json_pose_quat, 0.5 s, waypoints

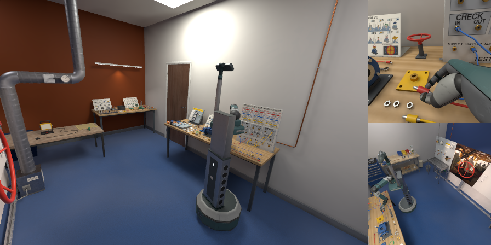R 372 399 870, -7 69 -72, 100 8 -2, 3, tips 15 34 124, 16 60 125, 7 45 63. Base. Camera -1212 -1176 1711, 46 84 -28, 88 -47 5
{"arm": {"position": [0.372, 0.399, 0.870], "rotation": [0.281, -0.632, -0.679, -0.247], "gripper": 0.003, "thumb": [0.015, 0.034, 0.124], "index": [0.016, 0.060, 0.125], "middle": [0.007, 0.045, 0.063]}, "base": [0.000, 0.000, 0.000]}

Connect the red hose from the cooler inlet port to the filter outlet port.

{"arm": {"position": [0.425, 0.364, 0.945], "rotation": [0.350, -0.736, -0.522, -0.250], "gripper": 0.000, "thumb": [0.017, 0.045, 0.121], "index": [0.018, 0.050, 0.122]}}
